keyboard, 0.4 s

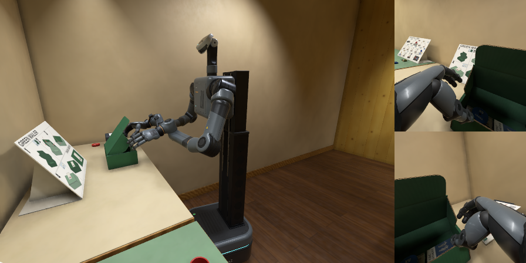R -461 318 1151, -41 61 -68, -91 -26 32, 41, tips 17 18 124, 26 76 124, 6 75 125, -15 75 121. L -354 316 963, -79 61 2, 22 25 94, 76, tips 17 0 124, 28 -93 125, 6 -92 125, -17 -92 122. Base. Camera 440, 0 25 97, 100 1 0

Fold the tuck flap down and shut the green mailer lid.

R> d3 r31 w39 i4 j1 L> d29 r19 s32 i1 e5 l3 z20 thumb 0 6 -1 index 0 -7 -1 middle 0 -7 0 ring -1 -8 0
